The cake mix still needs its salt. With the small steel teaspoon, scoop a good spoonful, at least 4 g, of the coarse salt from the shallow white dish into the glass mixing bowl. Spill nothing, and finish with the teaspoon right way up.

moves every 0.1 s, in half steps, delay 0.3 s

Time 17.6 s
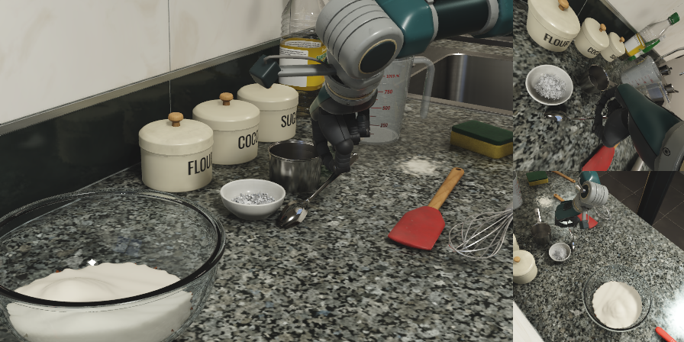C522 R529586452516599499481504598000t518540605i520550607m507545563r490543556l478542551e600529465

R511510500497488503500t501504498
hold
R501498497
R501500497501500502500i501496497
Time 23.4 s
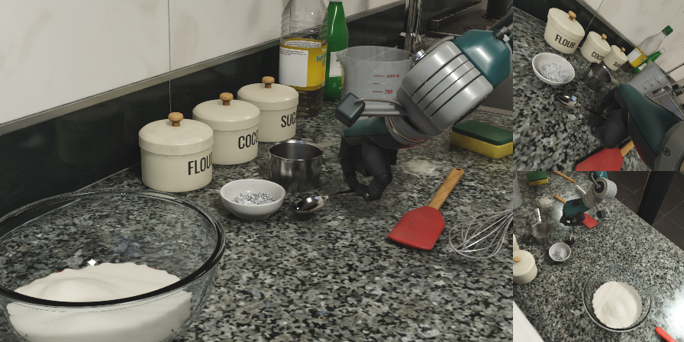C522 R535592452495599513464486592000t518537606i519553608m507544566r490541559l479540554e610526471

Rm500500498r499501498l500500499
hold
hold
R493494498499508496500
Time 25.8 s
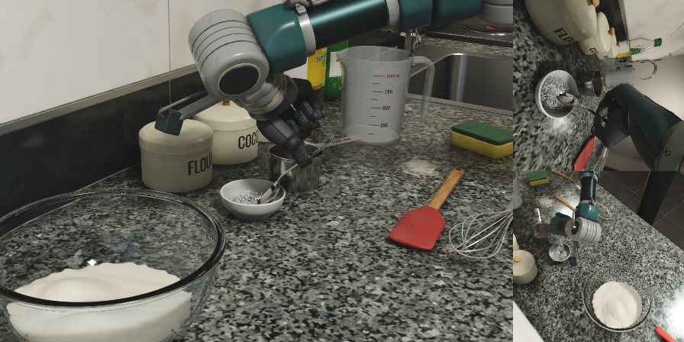C522 R518582451559581505497497600000t518537606i519553608m507545563r490542556l478541551e571520436

R497514499502500527500
R504514499501500532500
R507514497502500533500
R509514497499500532500
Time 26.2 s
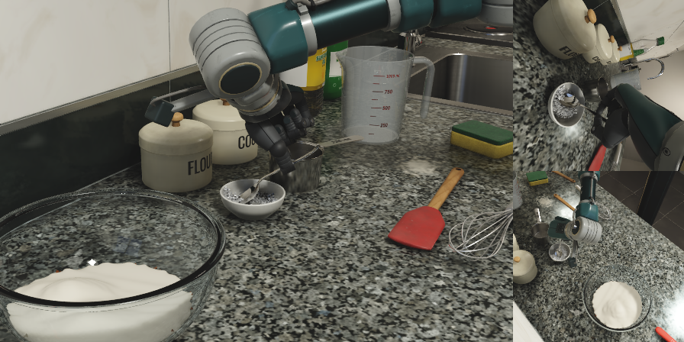C522 R513585452546589506497495600000t518537606i519553608m507545563r490542556l478541551e571520437

R509514497499500530500e532498539
R510514498501500532500e530496536
R508512499501500532500
R510512498499500532500
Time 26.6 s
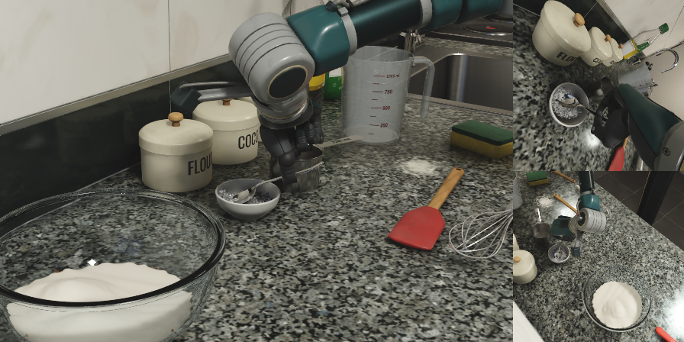C522 R513589451523597506498494600000t518537606i519553608m507545563r490542556l478541551e579520447

R512510498498498535500
R515506499499496537500
R516504503499494537500
R516500503499494537500
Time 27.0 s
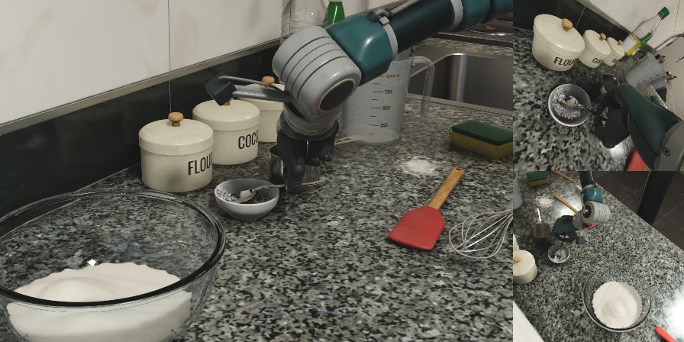C522 R514592451498600507500493600000t518537606i519553608m507545563r490542556l478541551e586519455

R516496503500494534500
R513492501500494528500
R511492502499496520500
R508494499500498511500
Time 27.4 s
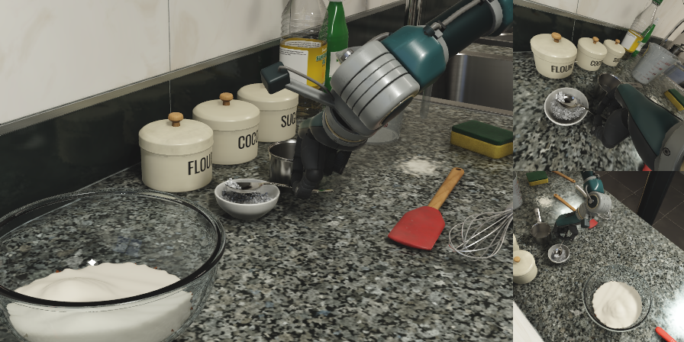C522 R515592452471595506497493600000t518537606i519553608m507545563r490542556l478541551e596520463

R504496499
hold
hold
hold
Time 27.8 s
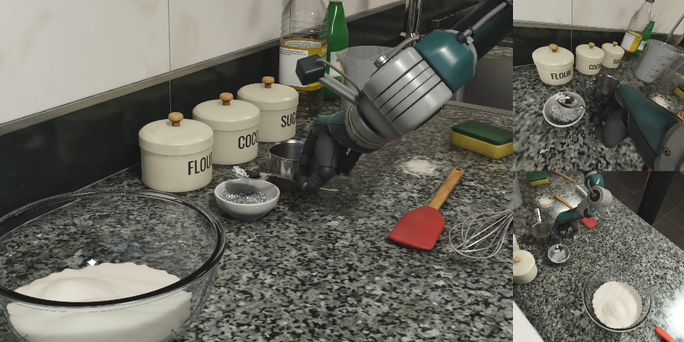C522 R516591453459591505496492600000t518537606i519553608m507545563r490542556l478541551e602520467

hold
R504496499503500503500
R501494497506498504500
R499492496509494507500
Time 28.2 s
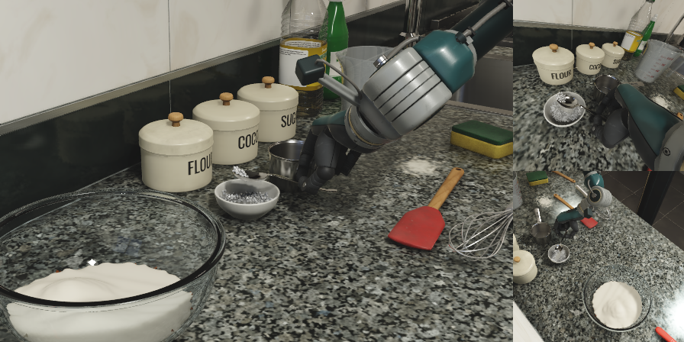C522 R516591453459591505496492600000t518537606i519553608m507545563r490542556l478541551e602520467

R498486494512492508500
R494478489512486508500
R489470483510480509500
R485464476507474508500
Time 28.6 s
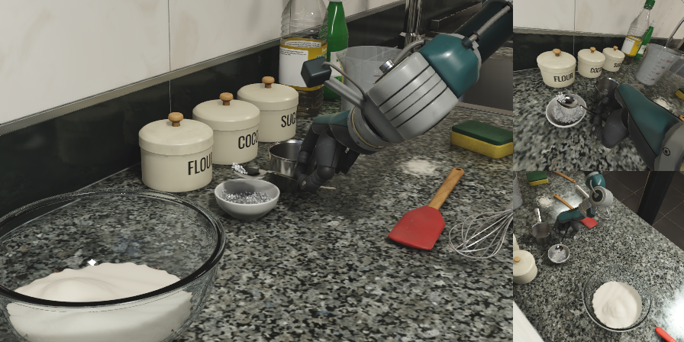C522 R516590453455589509493487599000t518537606i519553608m507545563r490542556l478541551e602520467

R479462467504470505500
R472462459501468504500
R468466450501468502500
R466470444500468500500e487488494
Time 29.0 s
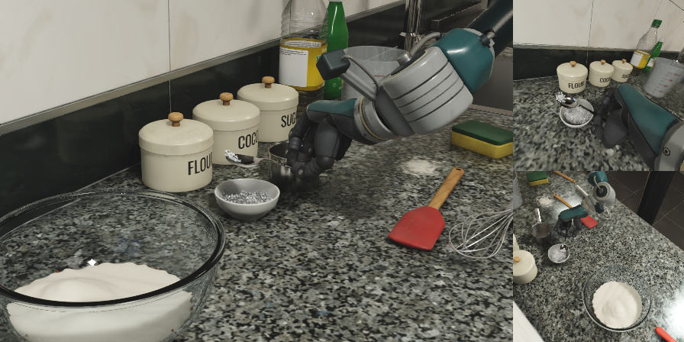C522 R512583449449586507478480595000t518537606i519553608m507545563r490542556l478541551e603519468

R463472441501468497500
R462474439503468497500
R462478437503468497500
R460482438503468497500
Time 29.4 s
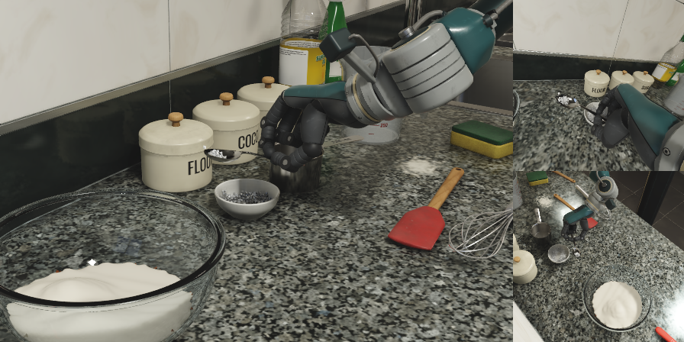C522 R504576437449586495456479587000t518537606i519553608m507545563r490542556l478541551e603517468

R460486438504468494500
R460488438506470493500
R462488439508470493500
R467488446512474491500
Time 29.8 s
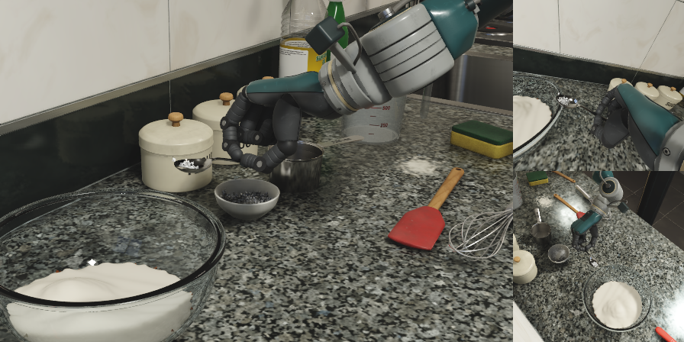C522 R495573424454588485435479573000t518537606i519553608m507545563r490542556l478541551e597516464

R472488453515478490500e460484468
R477488462520484486500
R481484471524488485500
R486484475527492481500
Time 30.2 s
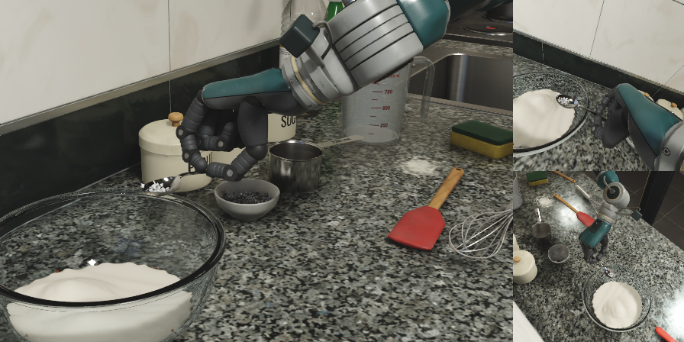C522 R487571411464592483420479556000t518537606i519553608m507545563r490542556l478541551e589516458

R489484481529496481500
R491486482530498482500
R491486482532498482500
R491486482532498482500
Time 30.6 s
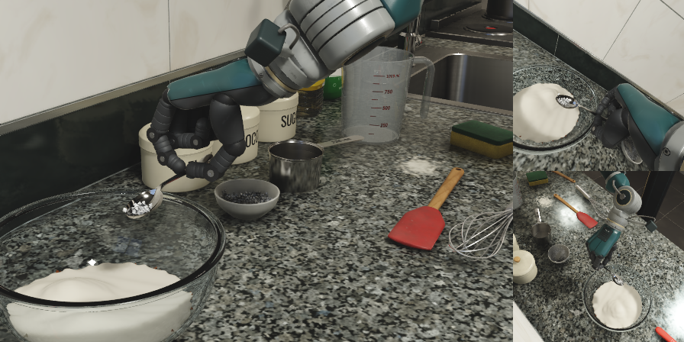C522 R483568406478598499413481546000t518537606i519553609m507545563r490542556l478541551e580511450

R492486484532500482500
R494486483532500482500
R494488483530500482500
R494488483532500482500
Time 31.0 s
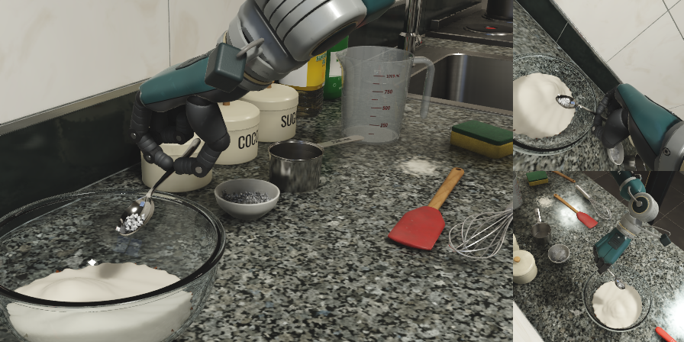C522 R481566403492597521410484540000t518537606i519553609m507545563r490542556l478541551e572508438

R494488483532500482500e471492423
R493488481532500482500
R492488484532500482500
R493490486530500482500t501504498i501495496r500501500
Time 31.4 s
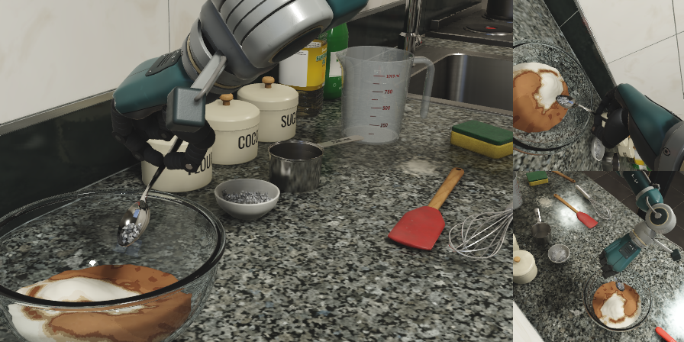C522 R480563400506590543408488537000t518537606i519553609m507545563r490542556l478541551e565506424

R494490485530500484500
R494490485530500484500
R494490485530500482500
R497492486525498486500
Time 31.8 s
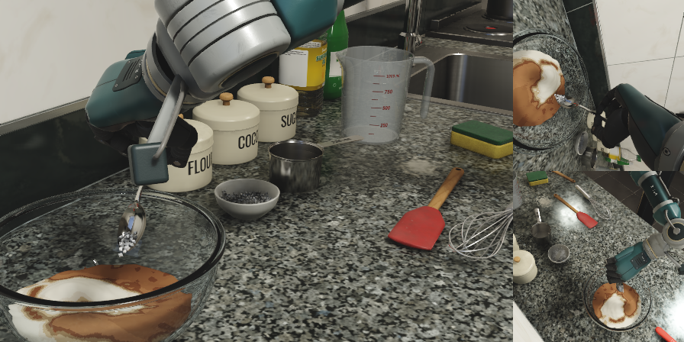C522 R478560398518576562407493535000t518537606i519553608m507545563r490543556l478541551e561506408

R500492487520498490500
R502494495514500493500
R502496495509500495500
R503496497506500498500
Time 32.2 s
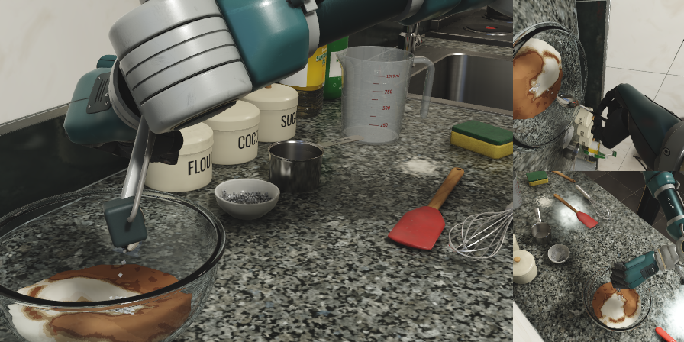C522 R477558395526560576406498534000t518537606i519553608m507545563r490543556l478541551e559511391

hold
hold
hold
hold
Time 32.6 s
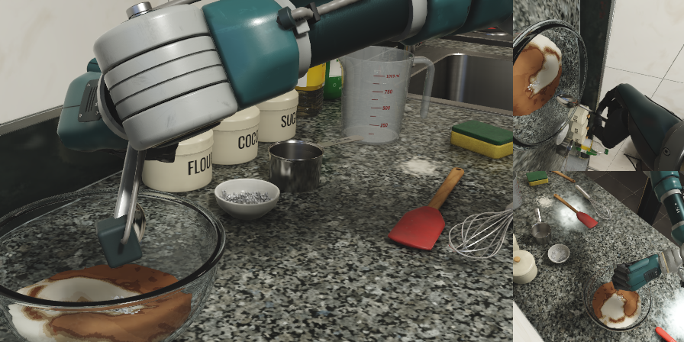C522 R476558395528554579406499534000t518537606i519553608m507545563r490543556l478541551e560514384

R506498500
R507498502
R507498502
hold
hold
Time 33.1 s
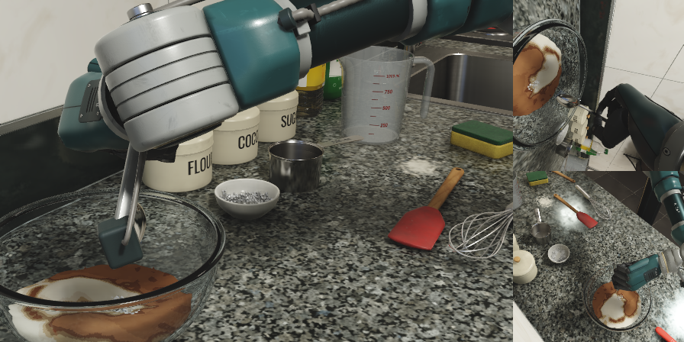C522 R476558395528554579406499534000t518537606i519553608m507545563r490543556l478541551e560514384

R507494506494502502500
R508490516489504506500
R512482532485508512500
R514476544480512514500
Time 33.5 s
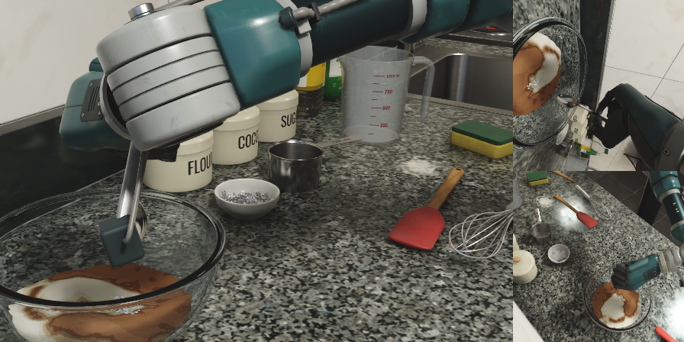C522 R477558395528554579406499534000t518537606i519553608m507545563r490543556l478541551e560513385

R516472549475514518500
R516474549473516519500e510468573
R521480544477518517500e510478560
R525488538481522518500e511488552
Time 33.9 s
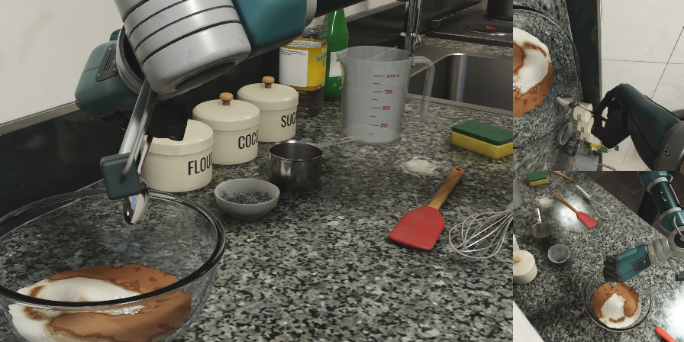C522 R478554403527567569409495541000t518537606i519553608m507545563r490543556l478541551e560508397

R527498533485526518500e508496540
R529504527489530517500
R533508524489530515500
R533510526489530515500
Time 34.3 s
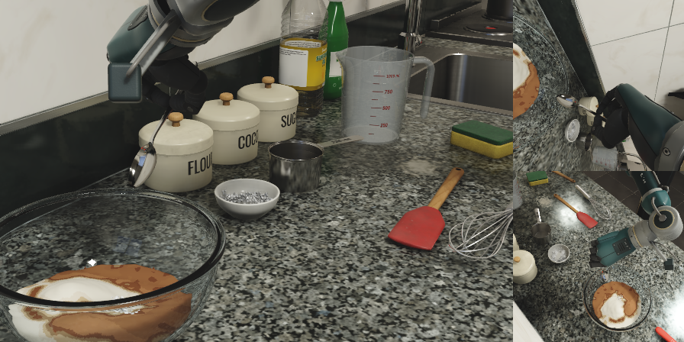C522 R483552413526582552419489557000t518537606i519553608m507545563r490543556l478541551e563501415

R533508526489530517500
R533508526491530516500
R533508524490530514500
R533510524490530514500
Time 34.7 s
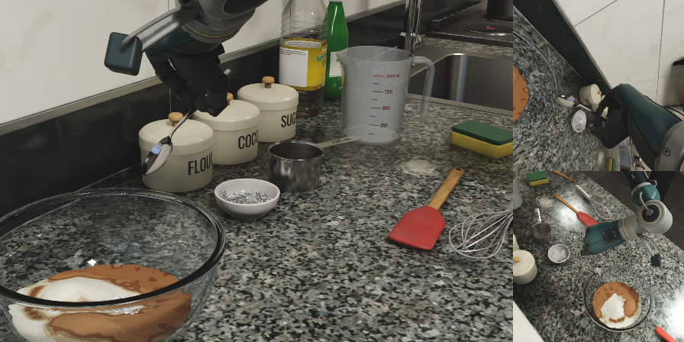C522 R488554417526588540433486573000t518537606i519553608m507545563r490543556l478541551e565502421

R533512524492532514500
R533516526493532511500
R531520527496534506500e503510509
R529522527498536501500
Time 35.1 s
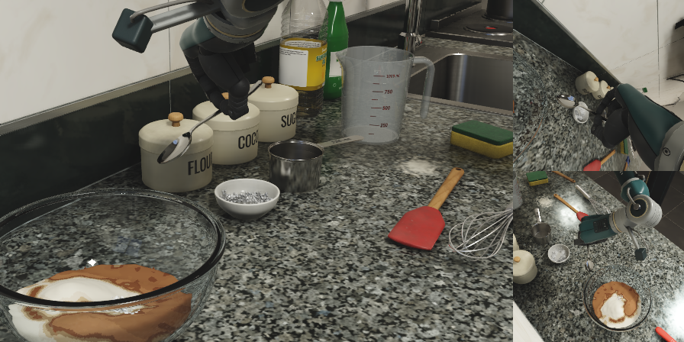C522 R495557423523593528453485587000t518537606i519553608m507545563r490543556l478541551e567504429

R528522524500536500500
R529524526500534500500
R529524527500534500500
R529524527500536500500e496512495
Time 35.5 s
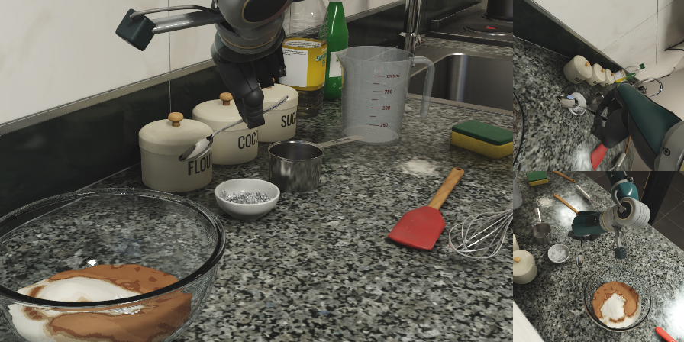C522 R501562429525595519479486597000t518537606i519553608m507545563r490543556l478541551e569506432

R529524527502536499500e497502493
R529522527502536499500e495502491
R531526527500534500500e497506497
R529528526500530500500
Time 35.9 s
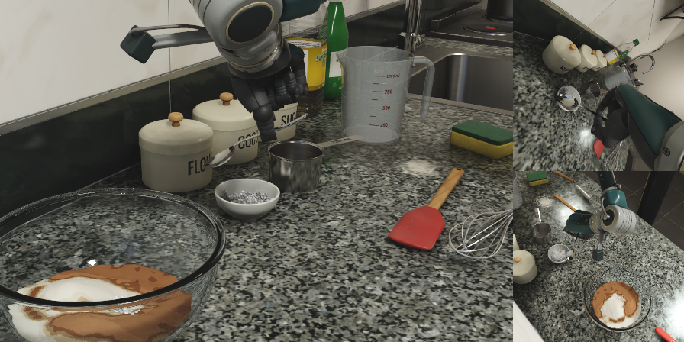C522 R507568435529595512505486599000t518537606i519553608m507545563r490543556l478541551e569509433

R526532524500522500500
R524534519500512500500
R518528515500506500500
R511518507
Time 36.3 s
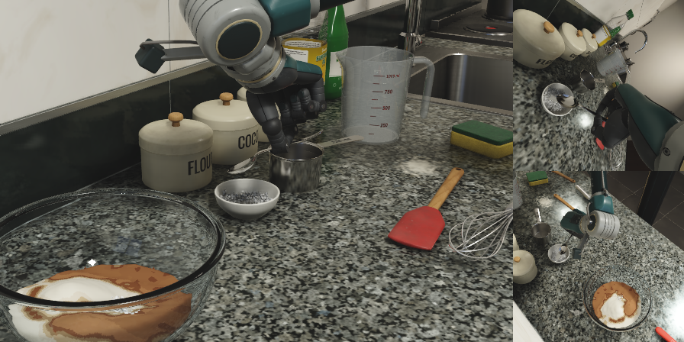C522 R513574440532595505529486595000t518537606i519553608m507545563r490543556l478541551e569510433

R507510502
hold
hold
hold
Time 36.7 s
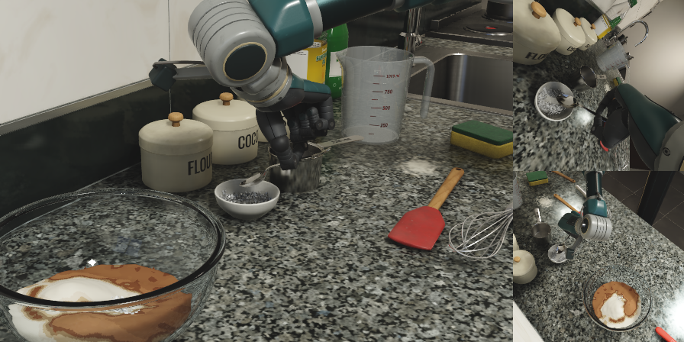C522 R515580443532595503533486594000t518537606i519553608m507545563r490543556l478541551e570514435

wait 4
R505500496496502495500
R508504493489506489500
R512508491486510484500
R514512493486512484500e481516467
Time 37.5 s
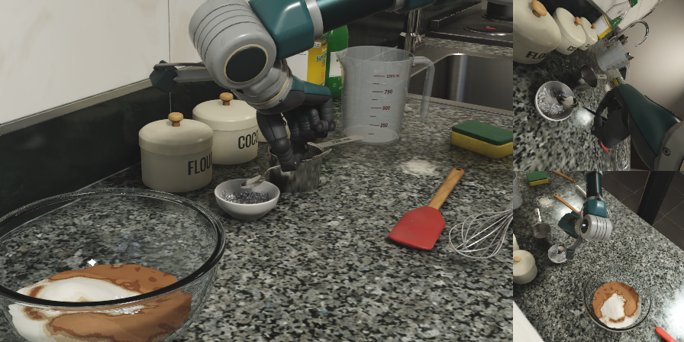C522 R516580443532595503532486594000t518537606i519553608m507545563r490543556l478541551e570514436

R509516497491508488500
R500516500497502497500
R493514505501500502500
R485508510503500507500
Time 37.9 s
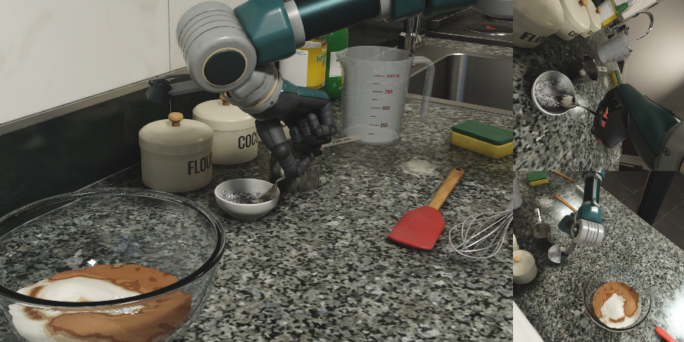C522 R518582441542590491538492592000t518537606i519553608m507545563r490543556l478541551e568516431

R480506510506500511500t500502500i501496497m500500501
R482506509507500512500m500500502r500499501l501500501
R489510506509500518500
R499512503514500525500t500504498m500500502r500499502l500499502
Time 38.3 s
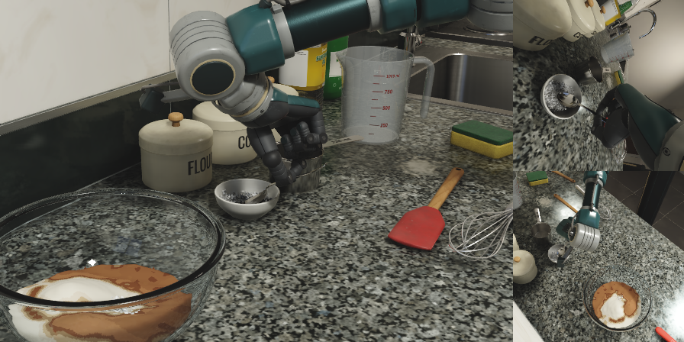C522 R514585443540591491539492592000t518537606i519553608m507545563r490543556l478541551e566519427

R506512500515500529500
R507514497516500530500
R507514495514500531500t501506497i501496498
R509514495513500529500m500500499r500501499l501501499
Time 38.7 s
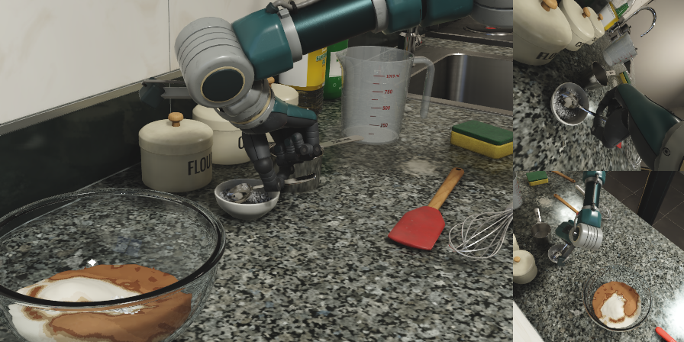C522 R511588445526597499540490591000t518536607i520552607m507544565r490542558l478541553e567519430

R509512497516498530500e517492528
R511510496516498530500e515490524
R513508495514496531500m500501498r500501498l500501499
R516506496514494533500
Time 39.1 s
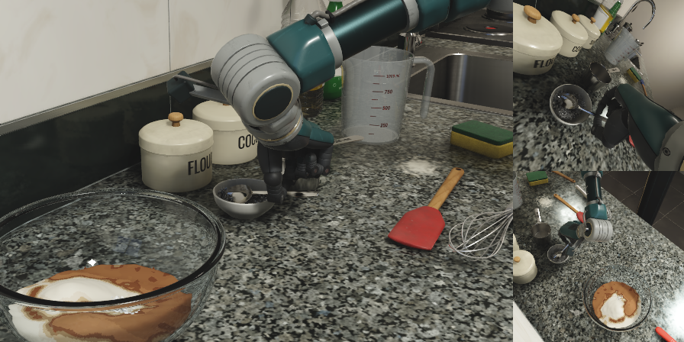C522 R512592445503599510542489590000t518536607i520552607m507544565r490542558l478541553e573517439

R516500498515494535500
R516496498514494531500
R514494497512494526500
R509492497509496518500
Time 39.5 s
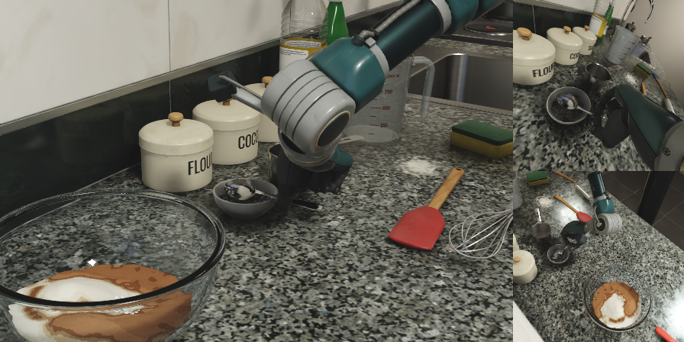C522 R513594445478595522542489590000t518536607i520552606m507545563r490543556l478542551e577515446

R506494498505498509500t501507496i499497499e510516509
R502496499501500504500
hold
hold
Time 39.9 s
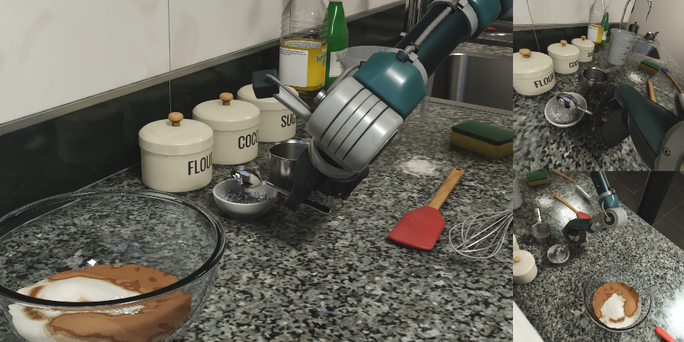C522 R514592445462588528540489591000t518536607i520552606m507545563r490543556l478542551e580515450

hold
hold
R504498499
hold
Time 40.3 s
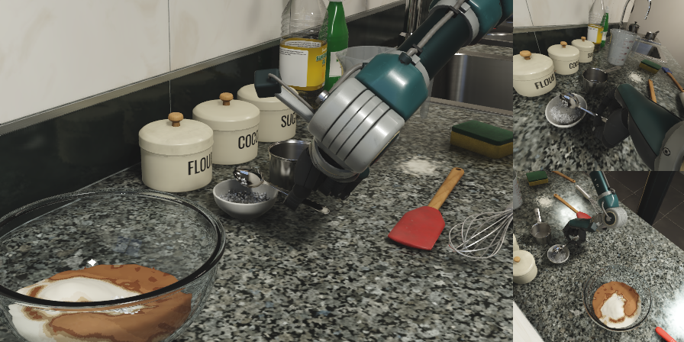C522 R514592445461588528541489591000t517537607i519552607m507545563r490543556l478542551e581517451

hold
Ri500498500
hold
hold
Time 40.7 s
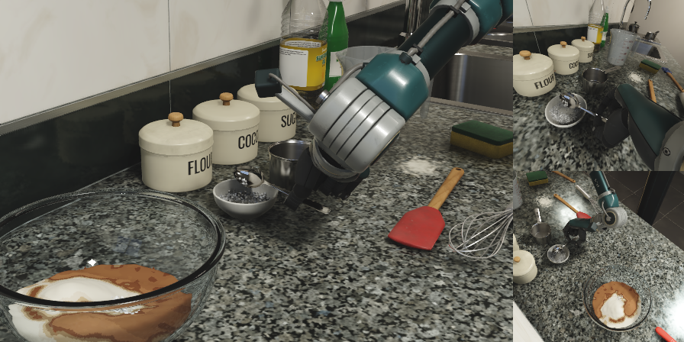C522 R514592445461588528541489591000t517537607i519552607m507545563r490543556l478542551e581517451

hold
hold
hold
hold
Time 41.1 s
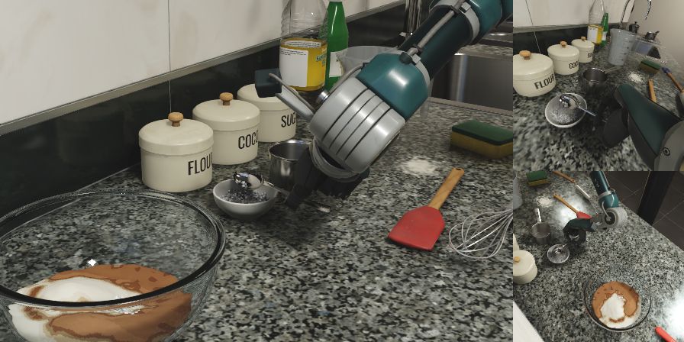C522 R514592445461588528541489591000t517537607i519552607m507545563r490543556l478542551e581517451

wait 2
R506494500499494498500
R510490505497488497500
R514484510492480496500t502507495
R519480510492472495500
R521480511489468493500
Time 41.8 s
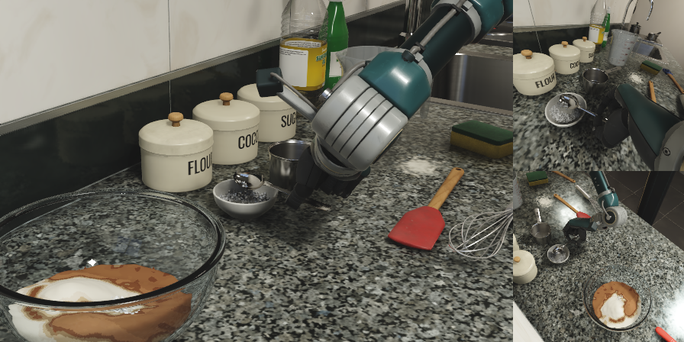C522 R515592445461588527538489592000t517537607i519552607m507545563r490543556l478542551e582516451

R523482511489468493500
R524486508489468493500
R527492505489466493500
R529496504489466493500
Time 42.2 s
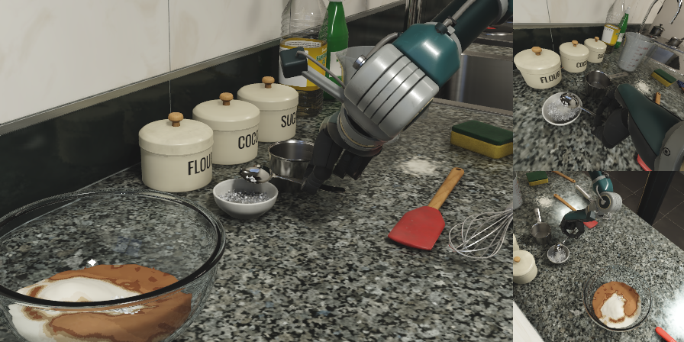C522 R518588448461591512517495598000t518537607i519552608m507545563r490543556l478542551e591514460

R532496505491468493500
R532498505489468493500
R529498504489468493500
R527498505489468493500
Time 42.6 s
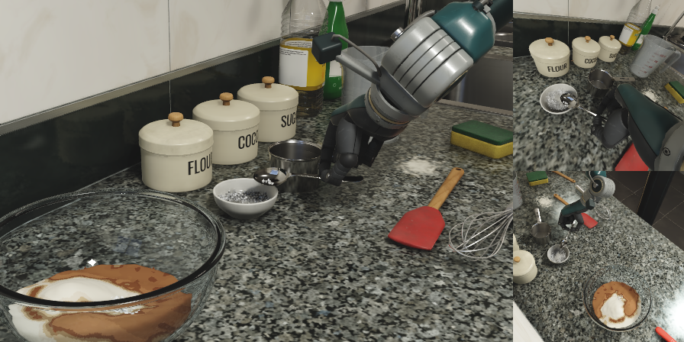C522 R524587449466594495492502600000t518537607i519553608m507545563r490543556l478542551e605513469

R527502503489470493500e558512519
R523512504492474495500e545512511
R517524504492476495500e530508506
R512532504492480496500e518504504
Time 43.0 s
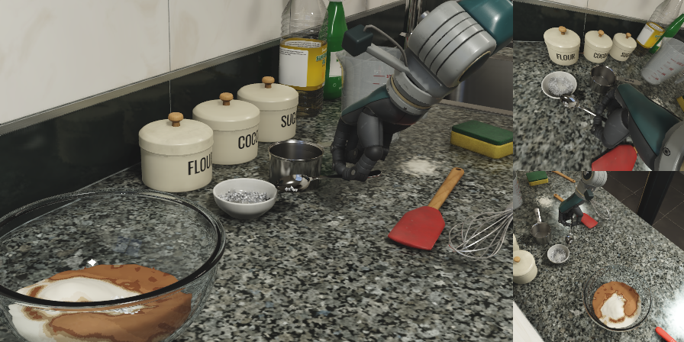C522 R530587449474594480469511594000t518537607i519553608m507545563r490543556l478542551e618514475

R511534502495484498500
R509530501497488497500
R506524500497492499500
R504518499
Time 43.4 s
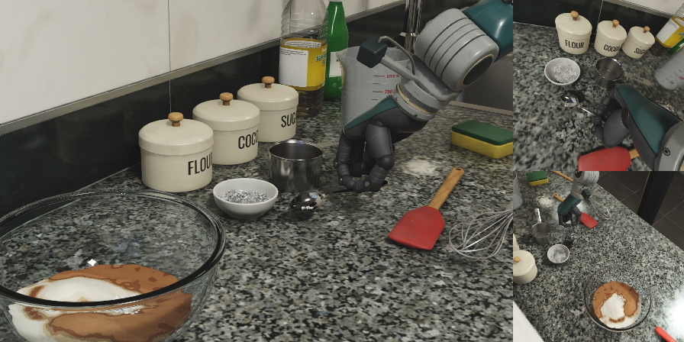C522 R534593450481594471454518587000t518537607i519553608m507545563r490543556l478542551e625516477

R504514499
R502508499500500500500
R502506499
hold
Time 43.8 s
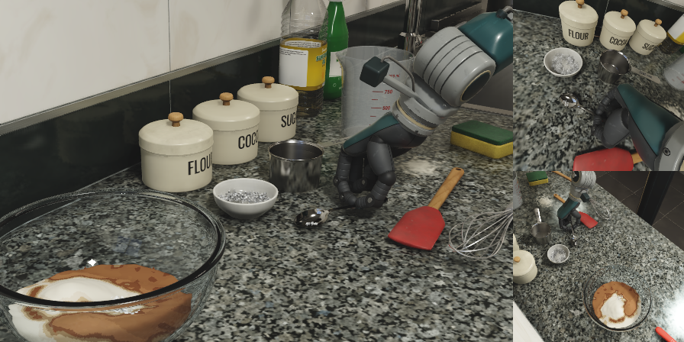C522 R534598450484594469449519584000t518537607i519553608m507545563r490543556l478542551e625516477

hold
hold
Rt500506496i500498500
Rt500502498i500499500
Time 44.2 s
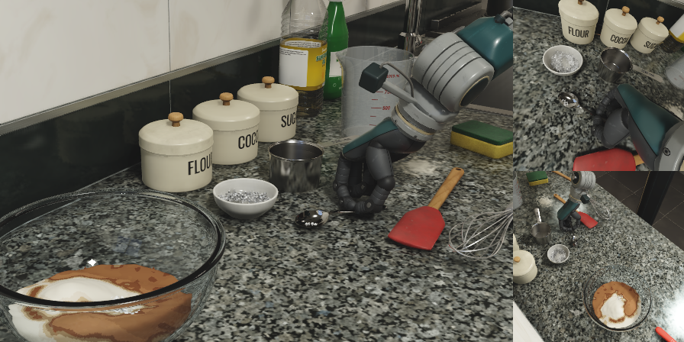C522 R534600450484594469450520584000t518537607i519553607m507545563r490543556l478542551e624516477

Rt500499500i500501500
Rt500499500
Rt500498500i499502500
Rt500497500i499503500
Rt500494501i499506500m500500501r500499501l500500501
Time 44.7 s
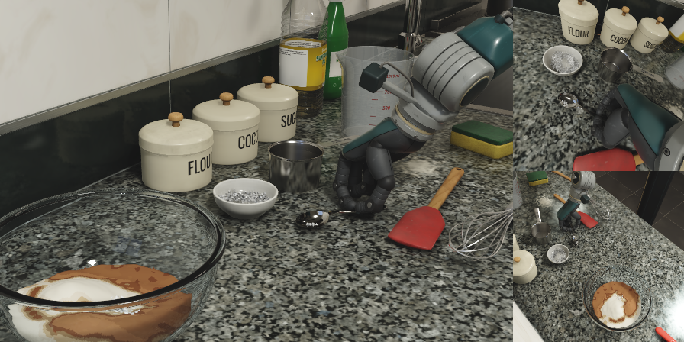C522 R534600450484594469450520584000t518536607i519553608m507545563r490543556l478542551e624516477

Rt500495500i499508500m500498504r500498503l500498503
Rt500498499m500498507r500496505l501497505
Rt500500499m500498508r500498506l500499504
Rm500500506r500500504l500500503
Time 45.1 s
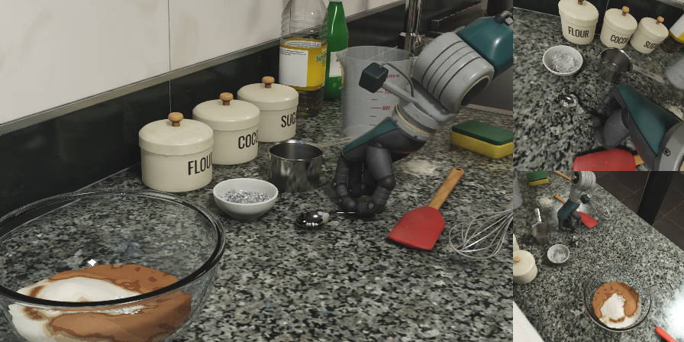C522 R534600450484594469450520584005t518532607i518558608m507545563r490543557l478542552e624516477

Rm500500504r500501503l500500503
Rr500500502l500500502
Rm500500502r500500502
Rr500500502l501500501
